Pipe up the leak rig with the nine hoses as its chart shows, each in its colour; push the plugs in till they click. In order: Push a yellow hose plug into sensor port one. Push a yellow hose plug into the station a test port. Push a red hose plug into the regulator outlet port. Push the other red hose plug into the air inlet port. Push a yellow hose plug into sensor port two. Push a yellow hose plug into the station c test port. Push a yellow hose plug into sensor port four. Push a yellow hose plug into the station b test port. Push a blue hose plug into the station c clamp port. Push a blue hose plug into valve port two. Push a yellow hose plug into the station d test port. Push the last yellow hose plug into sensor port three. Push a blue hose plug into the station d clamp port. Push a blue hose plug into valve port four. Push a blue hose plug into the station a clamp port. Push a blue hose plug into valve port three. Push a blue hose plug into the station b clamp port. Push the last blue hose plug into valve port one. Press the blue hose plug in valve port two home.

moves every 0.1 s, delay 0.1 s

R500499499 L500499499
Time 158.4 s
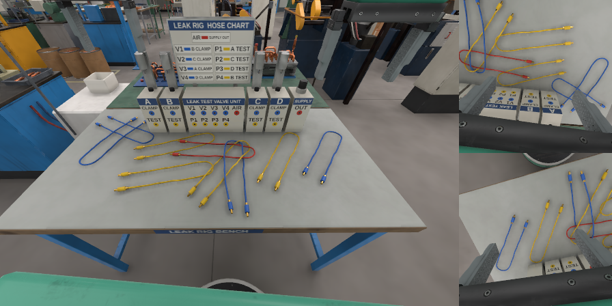C545 R554530328501600500400501508110e628516290 L435525359500600500400500507110e373512303

B504501504
B515502512
B526504521
B530505525
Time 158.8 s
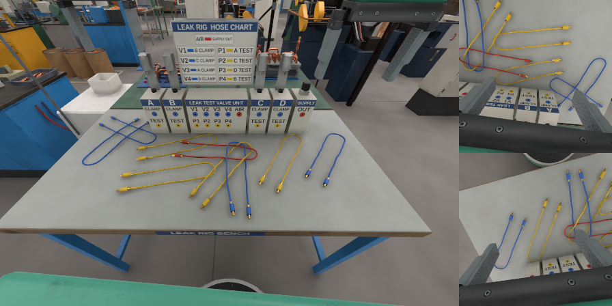C545 R554530329501600500400501508110e629516288 L435525360500600500400500507110e374512304

L499502503 B525504520
B513502510
hold
hold
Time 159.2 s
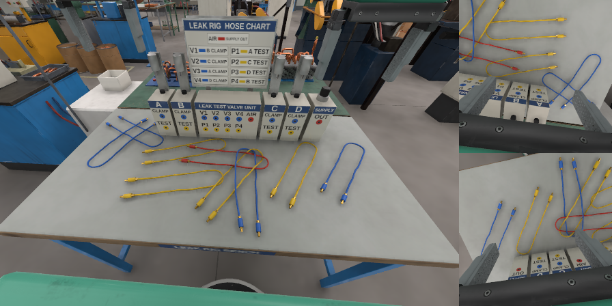C545 R554530327501600499400501508110e628516290 L435525358500600500400500507110e373512302

hold
hold
hold
hold
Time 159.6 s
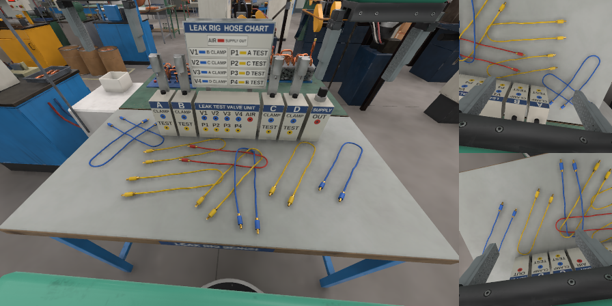C545 R554531328501600499400501508110e628516290 L435526359500600500400500507110e373512303

hold
hold
hold
hold
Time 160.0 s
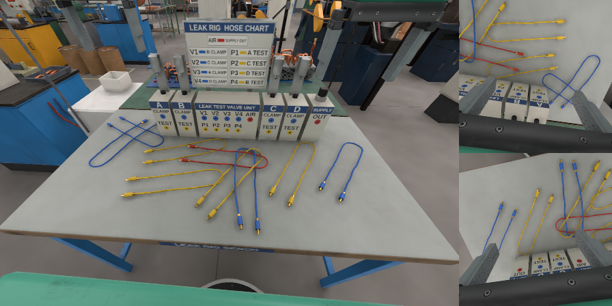C545 R554530328501600500400501508110e628516290 L435525359500600500400500507110e373512303

R500498500 L500498500
R500492499e499494501 L500492499e501493501
R500484498e500485501 L500484498e501485501
R500477497e499479501 L501477497e501479502
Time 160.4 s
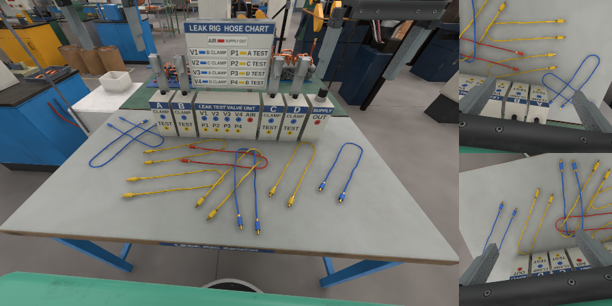C545 R554530328501600499400501508110e628516290 L435525359500600500400500507110e373511302

R500473498e498477502 L500472498e503477502
R500473499e498478502 L500473499e503477502
R500476499e499478501 L500476499e502478502
R500477499e499479501 L500478499e502479502
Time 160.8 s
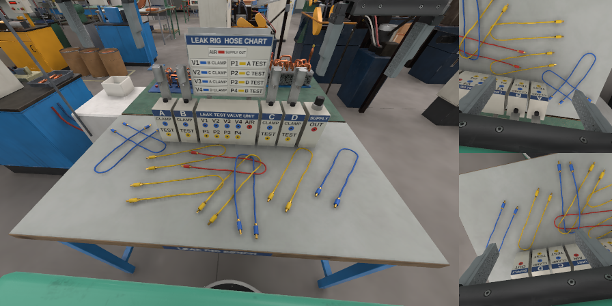C545 R554529328501600499400501508110e628515290 L435524359500600500400500507110e374511303

R500478499e499480501 L500478499e502479502
R500479499e500481502 L500479498e501480502
R500479498e500480501 L500478498e501479502
R500479498e500480501 L500479499e501479502
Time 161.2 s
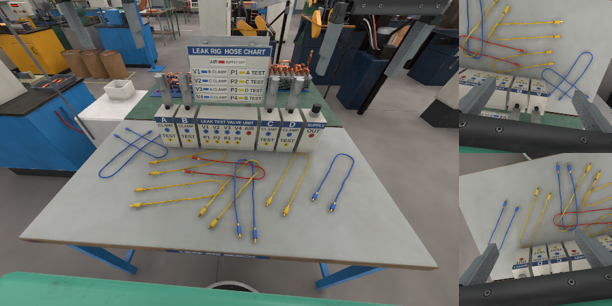C545 R554529328501600499400501508110e628516290 L435524359500600500400500507110e373512303

R501480499e500480501 L501480499e501479502
R501484499e501482501 L501484498e499481501
R500491499e501489501 L500490498e499489501
hold
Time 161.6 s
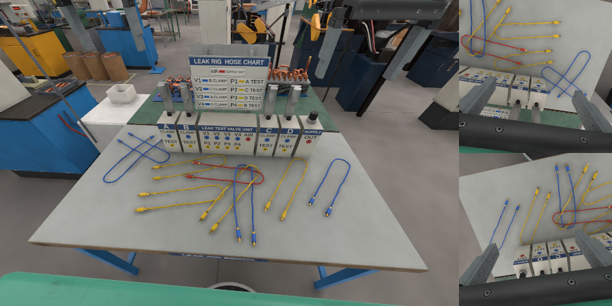C545 R554531328501600500400501508110e628516290 L435526359500600500400500507110e373512303

hold
hold
hold
hold
L500500499
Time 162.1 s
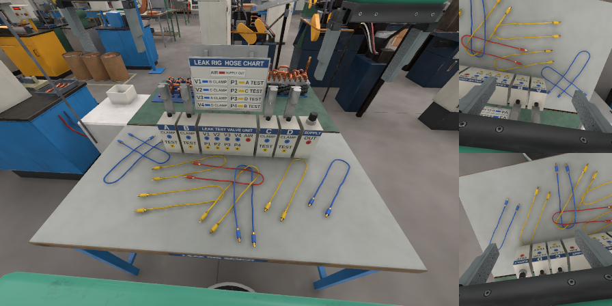C545 R554531328501600499400501508110e628516290 L435525359500600500400500507110e373512303

L500503500
L499509502501500499500
L497516504
L495522505501499499500e493519505
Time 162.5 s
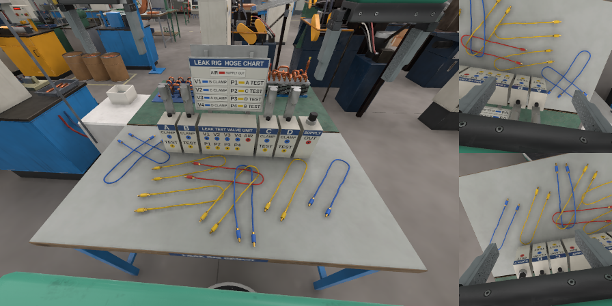C545 R554531328501600499400501508110e628516290 L434529360501600501400501507110e371514303

L495528506502499498500e490525505
L495533506503499497500e488528504
L493538506503499497500e486530501
L492542505503499497500e484535499
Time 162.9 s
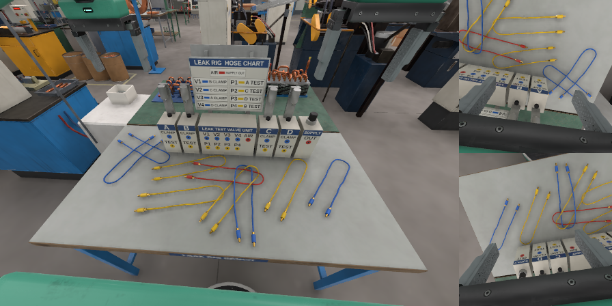C545 R554531328501600499400501508110e628516290 L432541363504600504400504506110e366525304

L491545504504499497500e484536497
L489547503505498497500e482538493
L488548500506498497500e481537488
L488548497506498498500e481537485
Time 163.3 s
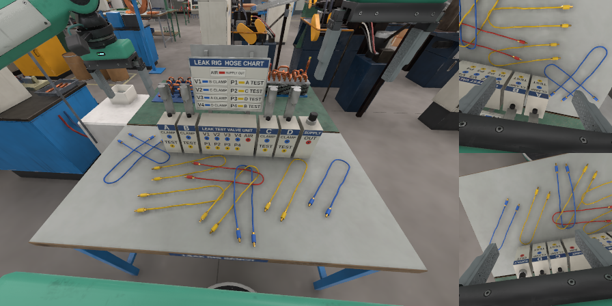C545 R554531328501600499400501508110e628516290 L427563365508599511400508504110e358541300

L487547495507498498500e482536482
R501499498 L487545493508497498500e481534477
L486542489508497499500e481531474
Re500499501 L486538486508498500500e483528472
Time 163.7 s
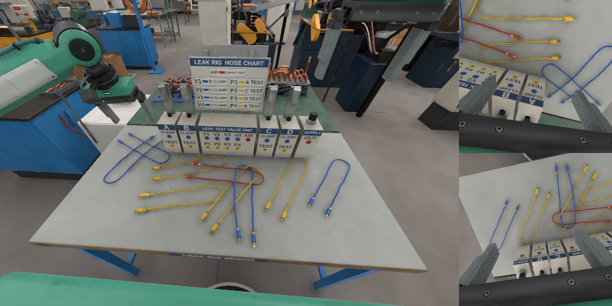C545 R554530328501600499400501508110e628515290 L422579363510597521400510501110e350554291

Re500499501 L486535485508499500500e484523470
L487532483508499501500e484518467
L489527482508500501500e487513469
L490522481508500502500e487509468
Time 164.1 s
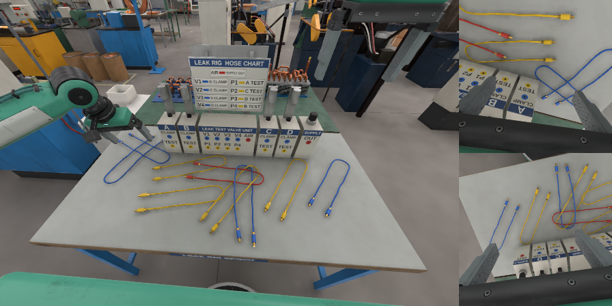C545 R554531328501600499400501508110e629516290 L416597357508594533400509501110e343563277

L491518481508501502500e490507470
L493514481507501503500e490502472
L495512481506502503500e492499475
L497509483506502503500e494497479
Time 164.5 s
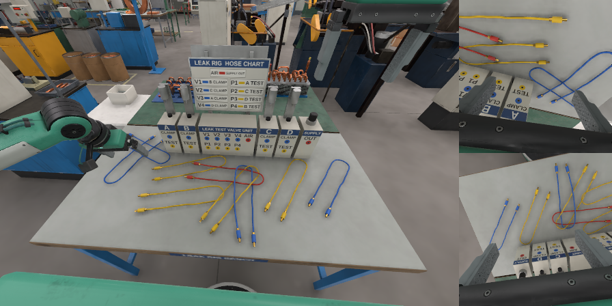C545 R554531328501600499400501508110e629516290 L412603349506590543400505503110e339563265

L498507485505502502500e496496482
L499505486504502502500e497497485
L500503488503502502500
L501502491502502502500
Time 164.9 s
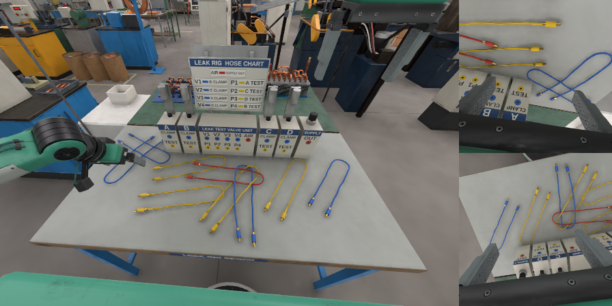C545 R554531328501600499400501508110e629516290 L411606344504588548400502506110e338561258

L501501493502502501500
hold
hold
hold
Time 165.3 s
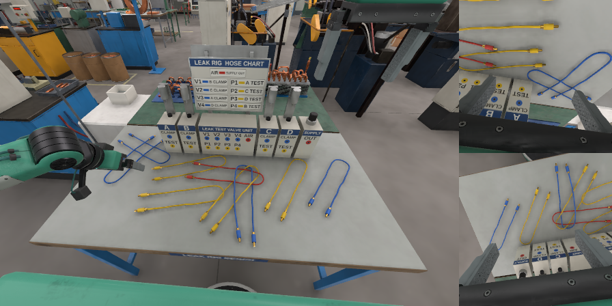C545 R554531328501600499400501508110e629516290 L412606342504587550400500508110e337560256

L500499499
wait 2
R500500498500500501500
R497502498499501503500
R493504497498503506500
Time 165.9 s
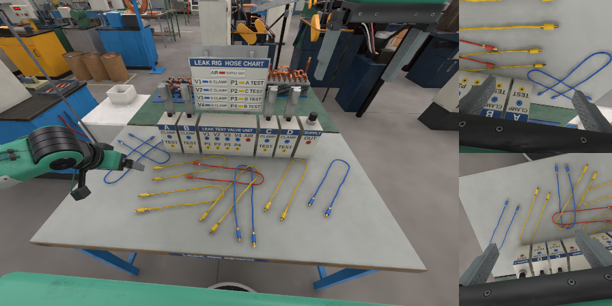C545 R554531328500600499400500508110e629516290 L411606342504587550400500508110e337560256

R490506496497505509500
R487507494496507512500
R483507493494508515500
R479507491492510517500
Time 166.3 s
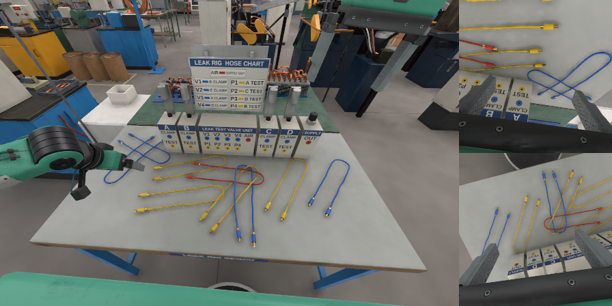C545 R547534327483598494403484518110e631521290 L411606342504587550400500508110e337560256

R477506490489512519500
R474503489487514521500
R473499488484516523500
R473494488480519525500
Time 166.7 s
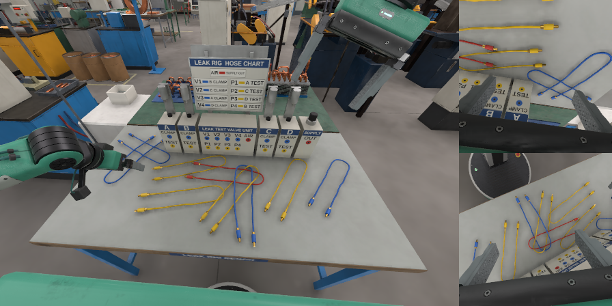C545 R538536323457589485414465538110e635528289 L411606342504587550400500508110e337560256

R474489488476521526500
R476482491472522527500
R479476495467523527500
R484472500463523527500
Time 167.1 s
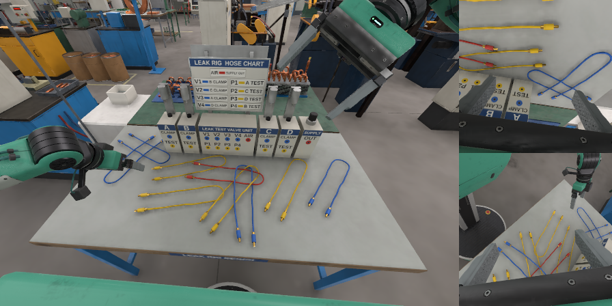C545 R527531320423560477446460574110e641538286 L411606342504587550400500508110e337560256

R490468506459524528500
R498467514455524528500
R506468522451523528500
R515472530448522528500
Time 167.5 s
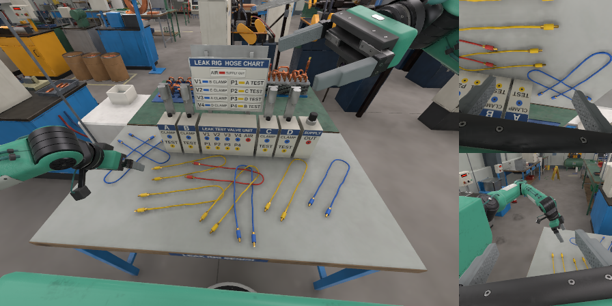C545 R524518324402512486486501599110e647548278 L411606342504587550400500508110e337560256

R523479538446521528500
R531488544445520529500e512525479
R537500547444519529500e510523478
R543512549443519530500e511519475
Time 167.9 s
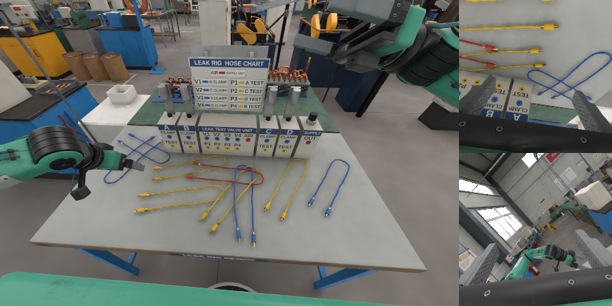C545 R534511340406475522498569572110e652557269 L411606342504587550400500508110e337560256

R548525547444519530500
R550539542446519530500
R552551536447520530500
R551561528449521530500
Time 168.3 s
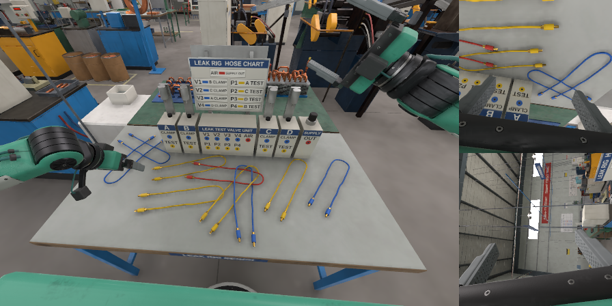C545 R553524359431475568471596506110e656563258 L411607342504587550400500508110e337560256

R550568517451522529500e506506476
R548573506453522527500
R545573495456523524500
R540573485459523521500
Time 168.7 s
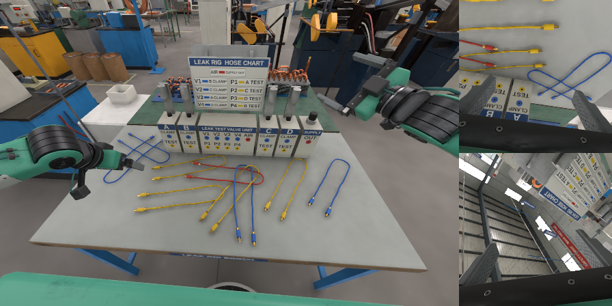C545 R574552365460509591431562463110e659563246 L411606342504587550400500508110e337560256

R536570477462524518500
R532565470465524516500
R528559465468523513500
R525552462471521511500
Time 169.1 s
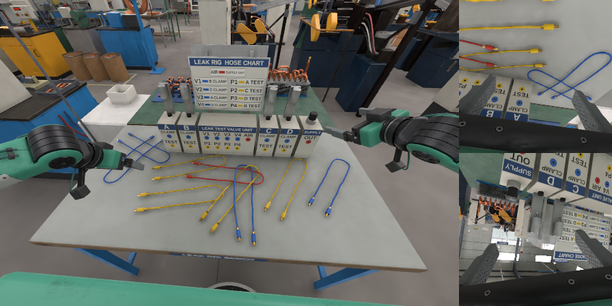C545 R588580355484550585407521470110e660562238 L411606343504587550400500508110e337560256

R521544461475520508500
R518536462478518506500
R515530465480515504500
R512524469483513503500
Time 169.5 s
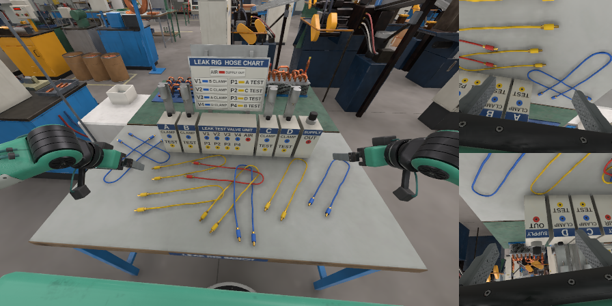C545 R597598339497575566400503493110e660560233 L411606343504587550400500508110e337560257

R509517474487510502500
R506512480491508501500
R504507486494505500500
R502504492496503500500
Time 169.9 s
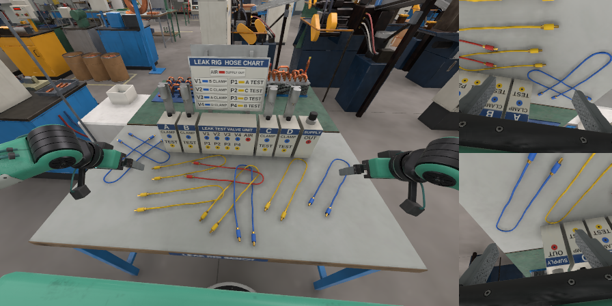C545 R600605329504586552400500507110e660559231 L411606343504587550400500508110e337560257

hold
R500499499
hold
hold
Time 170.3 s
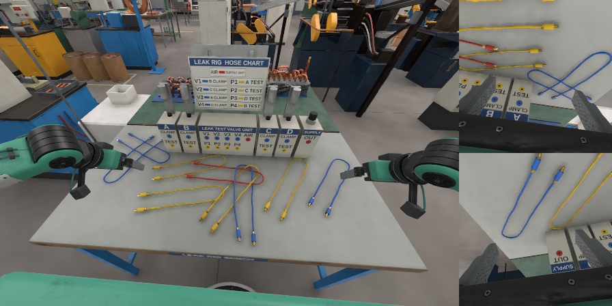C545 R601606328504587549400500508110e660559231 L411606343504587550400500508110e337560257

hold
hold
R500499498
hold
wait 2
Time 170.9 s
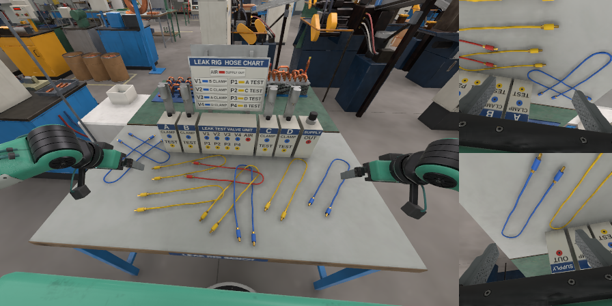C545 R601605328504587549400500508110e660559231 L411606343504587550400500508110e337560257

R500499499 L500503504500494500460
L501508510500487500460
L502515520500477500460
L502521528500468500460
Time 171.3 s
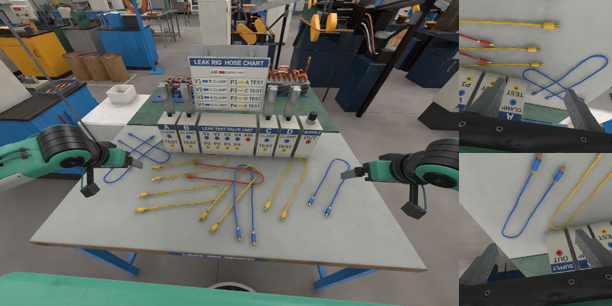C545 R601605328504587550400500508110e660559231 L412609347496587550400500491067e339567265

L503528536500459501467
L504531540500453501500
L505533541500450501500e549546566
L506533539500449501500e553538559
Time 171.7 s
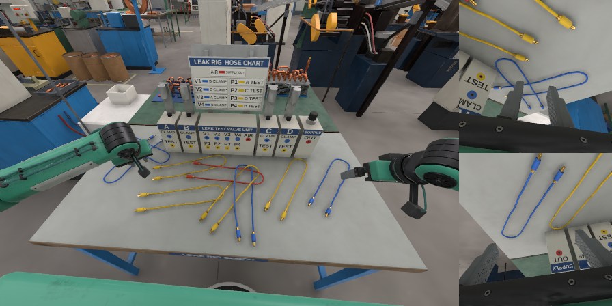C545 R601605328504587549400500508110e660559230 L413624365464587533432500427034e355586291

L507533538500449501500e552522555
L508533537500450501500e548501552
L506532535501453501500e543486548
L504531531501458501500e540485540
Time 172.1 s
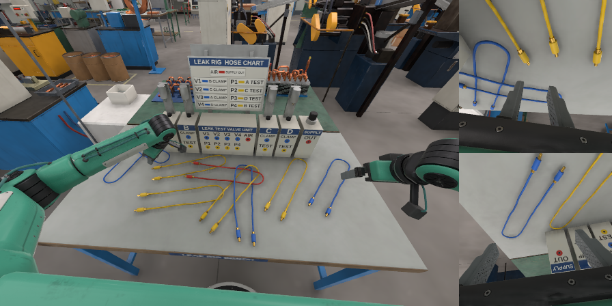C545 R601605328504587549400500508110e660559230 L416636378450587506487499401034e375589312

L500528523501468500500e532495527
L498524515501478500500e524504515
L496518507501488499500
L496511502501495499500
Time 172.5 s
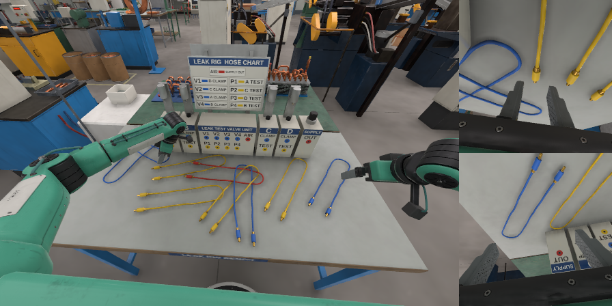C545 R601605327504587549400500508110e660559230 L416647386451587488523500403034e385589319

L496505500
L498501499500500500500
hold
hold
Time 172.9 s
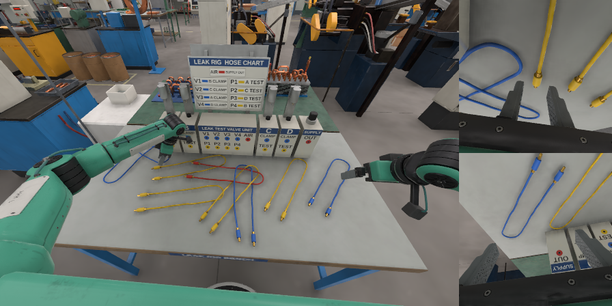C545 R601605327504587549400500508110e660559230 L415648386451587488523500403034e385590319

hold
hold
L498499498
L498498498
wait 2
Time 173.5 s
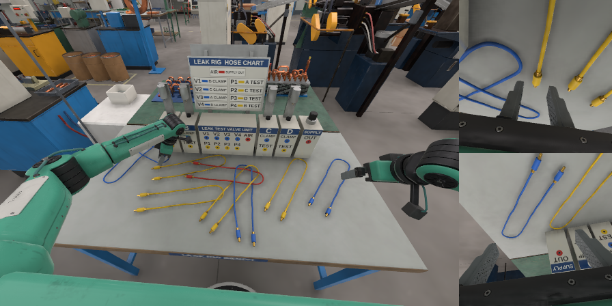C545 R601605328504587549400500508110e660559230 L415648386451587488523500403034e385590319

hold
L498504498500499500497
L496509496500498500500
L492515495500498500500
L490517495501498500500
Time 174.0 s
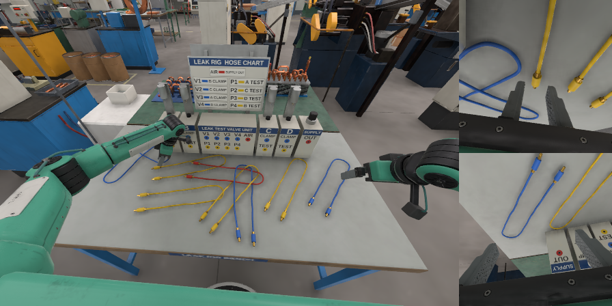C545 R601605328504587549400500508110e660559230 L414650385451586487525500403031e384591318

L490516496
L492513497
L495508498
L497504499500500500469
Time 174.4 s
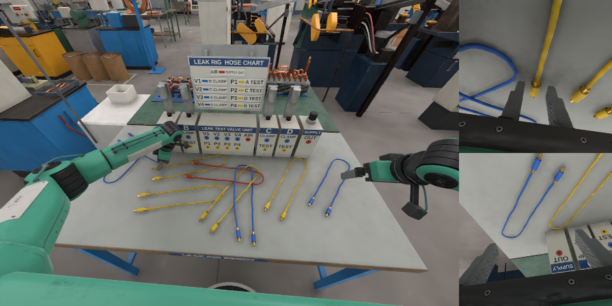C545 R601605328504587549400500508110e660559230 L411657384451586487526500403031e383594316

hold
L499500500
L499495499
L499488499
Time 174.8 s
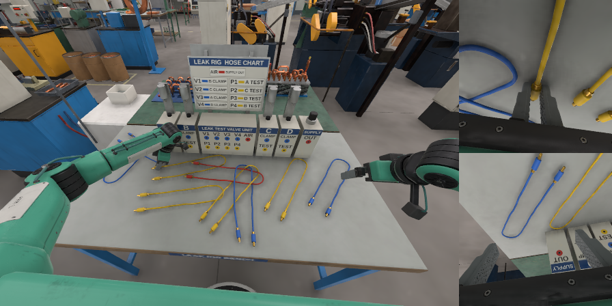C545 R601605328504587550400500508110e660559230 L410657384451586487526500404014e383594316

L499480500
L500476500e497488503
L499477499
L499483499
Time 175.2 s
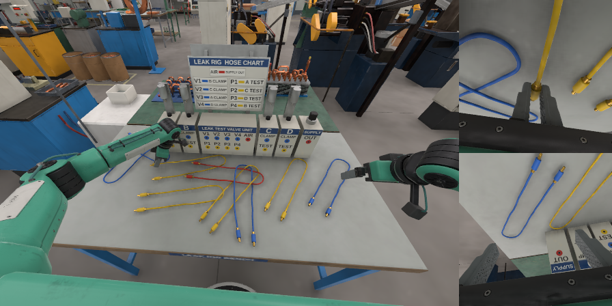C545 R601605328504587549400500508110e660559230 L410650384451586487526500403014e381590317

L500491499
hold
hold
hold
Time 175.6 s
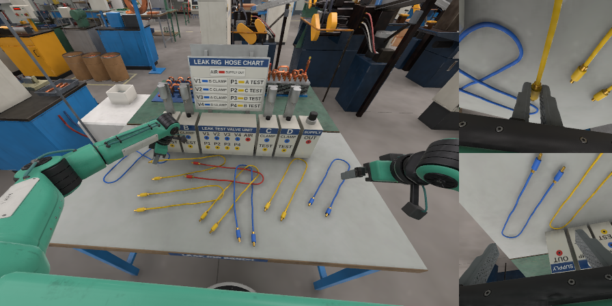C545 R601605328504587549400500508110e660559230 L410646384451586487526500404014e381589317

L503499500500505500500
L509498501500510500500
L518497503500518500500
L525497505500526500500
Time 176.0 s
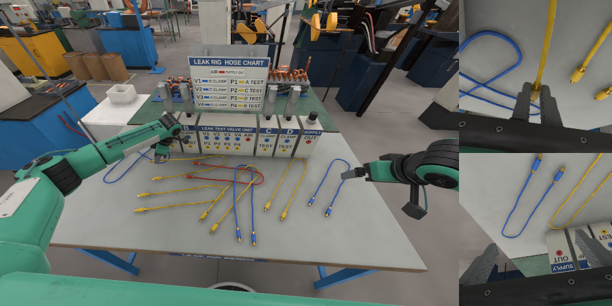C545 R601605328504587549400500508110e660559230 L414646385450586494513500401014e382589317

L533497506500533500500e504494505
L537496507500537499500e504494505
L540495508500539499500e504493505
L541496508500540499500e503494504
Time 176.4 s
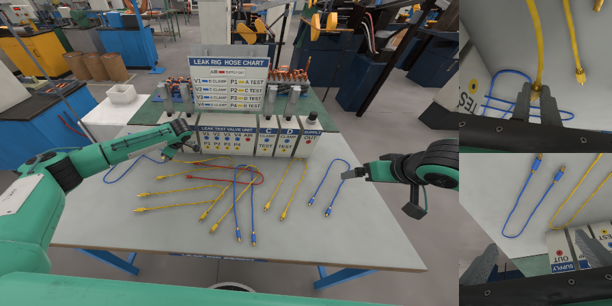C545 R601606328504587549400500508110e660559230 L431645389455586522455500410014e383587319

L542496507500540499500e503494504
L543496506500540499500e503495504
L543495507500540499500e503494504
L543496506500540499500e503495504
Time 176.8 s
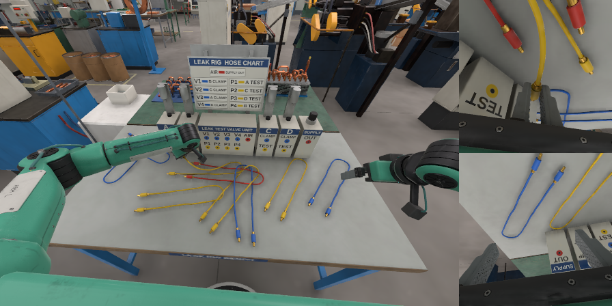C545 R601606328504587549400500508110e660559230 L447643391471587541417499444014e384584321

L543496505500539499500e502495503
L541498504500537499500e506496505
L535500506500531499500
L527505507500524499500
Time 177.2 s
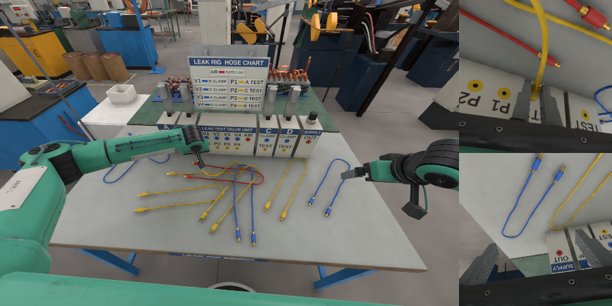C545 R601605328504587550400500508110e660559230 L464643394496587549400500492014e386582322

L516508509500515499500
L508509509500508500500
L503507508
L501504506501501500500
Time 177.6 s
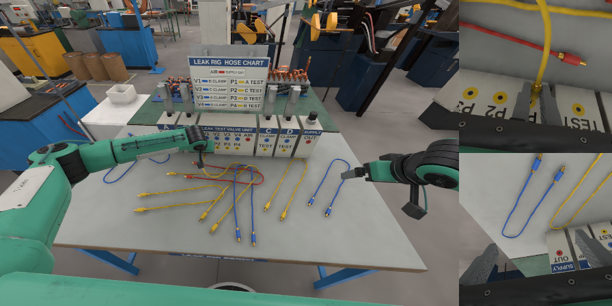C545 R601605328504587549400500508110e660559230 L469647398503587549400500507014e388583324

L499501504
L499500502
hold
hold
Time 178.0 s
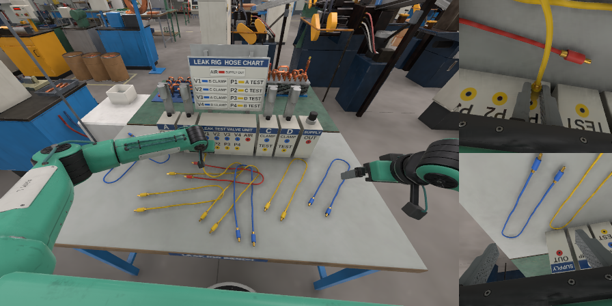C545 R601605327504587549400500508110e660559230 L469647399503587550400500507014e389584324

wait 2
L501498502499500499500
L502497505498499499500
L502497506
L501499506
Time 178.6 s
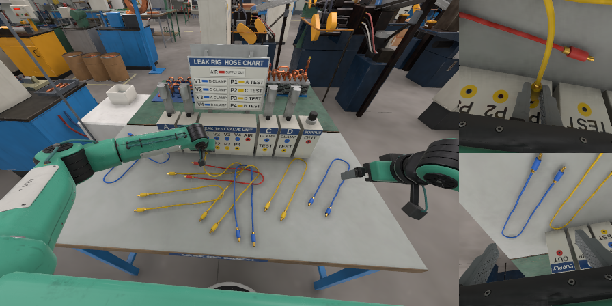C545 R601605328504587549400500508110e660559230 L470647401504588548400500507014e391583325

L500499508
L500499509
L500499511
L500499512
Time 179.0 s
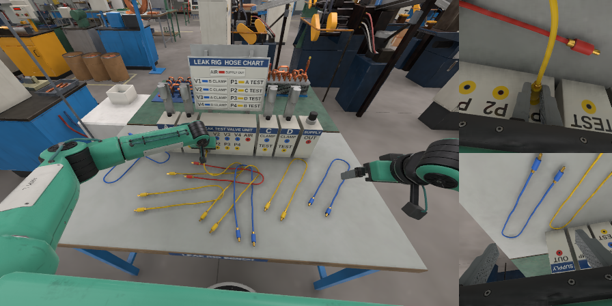C545 R601605328504587550400500508110e660559231 L470647405503588547400500507014e393584326

L500499511
hold
L499499501e500497501
L499499497
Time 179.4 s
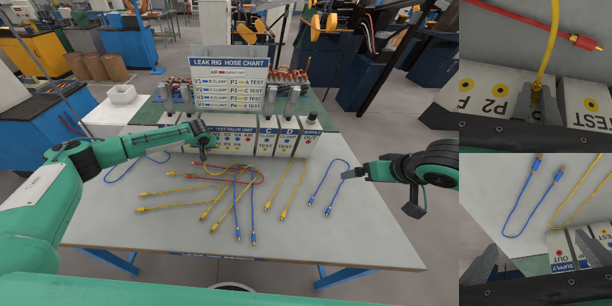C545 R601605328504587550400500508110e660559231 L470647406503588547400500507014e394583327

L499499496
hold
hold
hold
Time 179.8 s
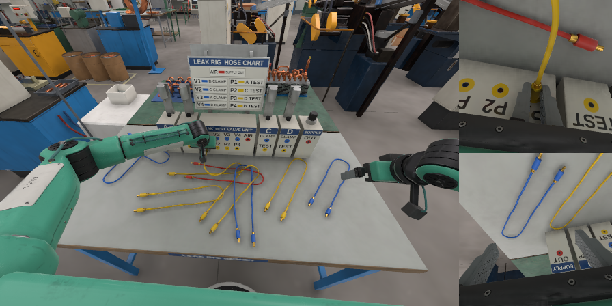C545 R601606327504587549400500508110e660559230 L470647405503587548400500507014e393583326

L500499498
L500499499500500500517
hold
hold
hold
